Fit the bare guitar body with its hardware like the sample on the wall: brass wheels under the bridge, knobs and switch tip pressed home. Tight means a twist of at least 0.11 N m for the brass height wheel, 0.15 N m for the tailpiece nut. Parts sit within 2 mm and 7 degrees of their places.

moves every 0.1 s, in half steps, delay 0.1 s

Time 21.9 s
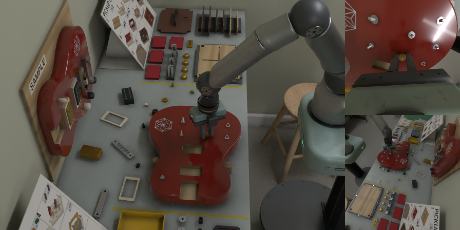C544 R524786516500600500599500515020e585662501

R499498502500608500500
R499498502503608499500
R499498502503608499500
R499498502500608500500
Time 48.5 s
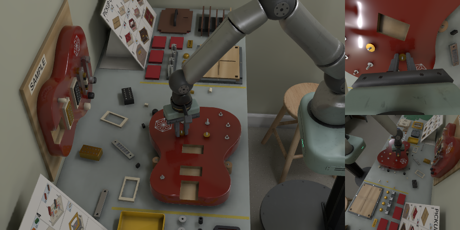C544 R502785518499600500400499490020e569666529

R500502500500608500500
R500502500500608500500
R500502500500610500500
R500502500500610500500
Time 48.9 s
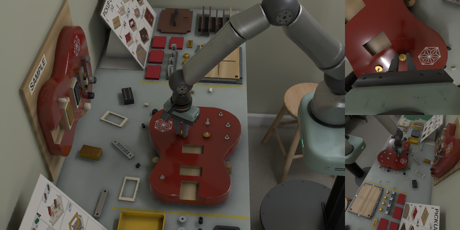C544 R502785518499600500426500567020e570666522

R500502500500608500500e505506457
R500502500500608500500
R500502500500608500500
R500502500500608500500
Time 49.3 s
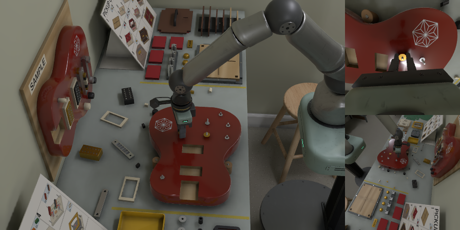C544 R502786518500600500500500600020e571668513

R500502500500610500500
R500502500500610500500
R500502500500608500500
R500502500500608500500e506516455
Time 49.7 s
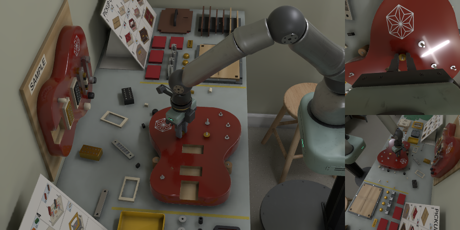C544 R502786518500600500574500567020e572670505

R500500500500608500500
R500500500500608500500
R500500500499608502500
R500500500500608500500
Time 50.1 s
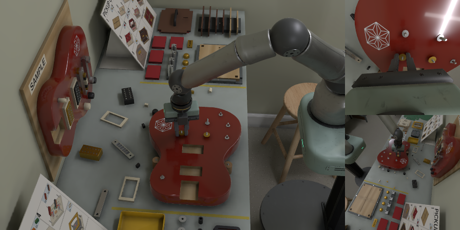C544 R502786518500600500599500490020e573674496

R500500500500608500500
R498500499500608500500e504528455
R498500499500608500500
R498500499502608501500
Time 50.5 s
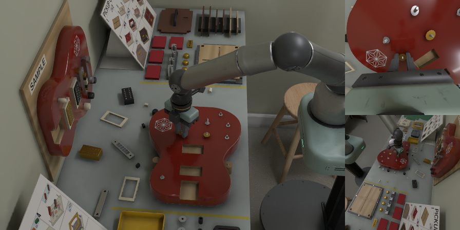C544 R503786518500600500559500419020e573680487

R498500499500608500500
R498500499500608500500
R498500499502600501500
R498500499499562502500
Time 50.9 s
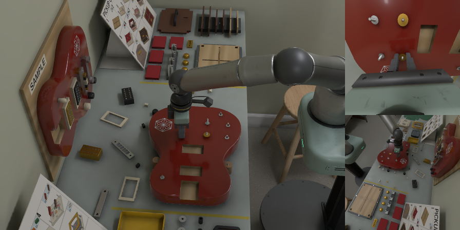C544 R503786518500600500482500402020e574686481

hold
R498500499500502500500
hold
hold
R498500499500500500510
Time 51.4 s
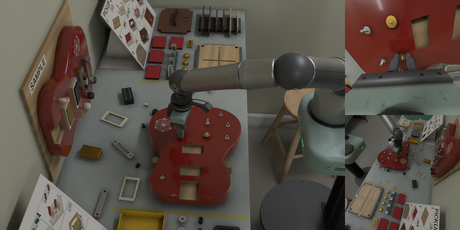C544 R503786518500600500473500404020e574686480

R498500499500500500508
hold
R502500501500498500500
R502500501500490500500
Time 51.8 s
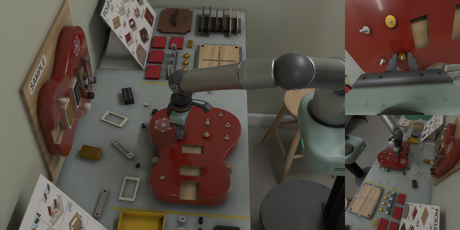C544 R502786518500600500473500404028e574686480

R500500500500452500500e499492508
R499500502500412500500
R500500500500396500500
R500500500500392500500
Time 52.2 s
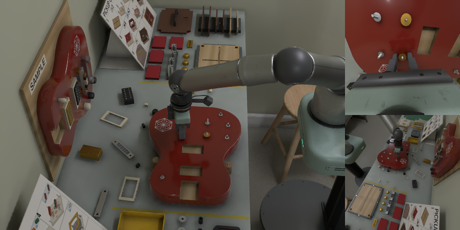C544 R502786518500600500528500404028e574682484

R500500500500392500500
R500500500500392500500
R500500500500392500500e499478532
R500500500500392500500
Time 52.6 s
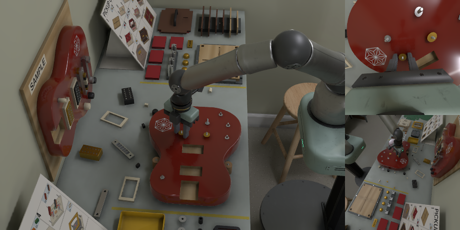C544 R502786518500600500590500457028e573676492

R500500500500392500500
R500500500500392500500
R500500500500392500500
R500500500500392500500
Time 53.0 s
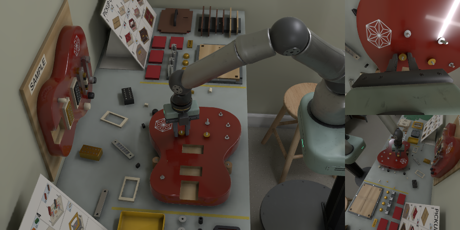C544 R502786518499600500592501538028e572672501

R500500500500392500500
R500500500500392500500e496488533
R502500501500392500500
R500500500500392500500
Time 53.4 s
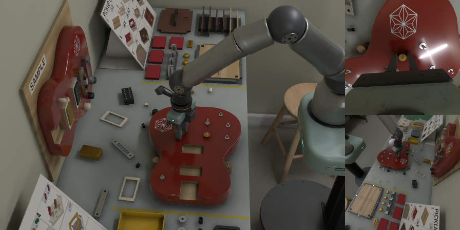C544 R502786518499600500534500594028e571669510

R499500502500392500500
R500500500501392498500
R501500498500392500500
R500500500500392500500
